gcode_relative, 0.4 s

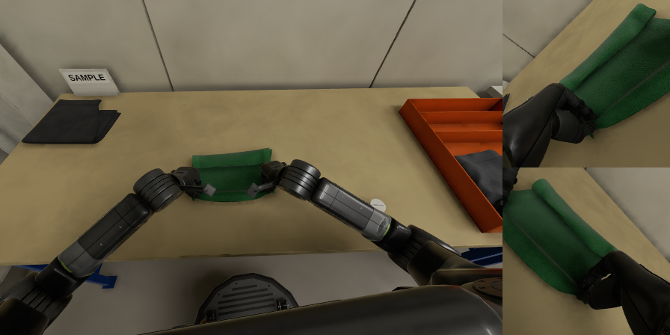R 405 -112 18, 1 3 -100, 98 18 1, 2, tips 15 36 126, 21 52 126, 4 54 126, -13 47 121, -28 48 109. L 420 115 17, 1 -2 -100, -98 17 -1, 0, tips 17 -37 125, 25 -50 126, 3 -51 125, -13 -47 121, -27 -49 110. Base. Head -8 52. Camera 79 -10 586, 58 -9 -81, -14 -99 0

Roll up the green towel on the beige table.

T1 G91 G1 X2.4 Y0.8 Z18.0 A-0.1 B-1.0 C0.0 S0.0
T2 G91 G1 X1.1 Y-0.5 Z18.1 A-0.2 B-1.2 C0.0 S0.0
